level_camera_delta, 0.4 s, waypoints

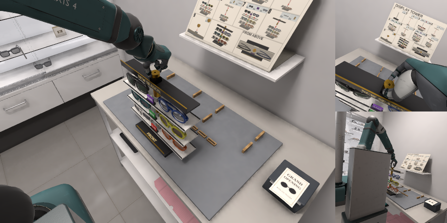R -55 368 548, -20 94 26, 81 1 58, 13, tips 13 27 124, 16 66 125, 6 44 65. Base. Camera 712, -2 71 70, 100 3 0

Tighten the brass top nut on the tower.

R502501496542552533487t501501500i500499500m500500500 B499500500
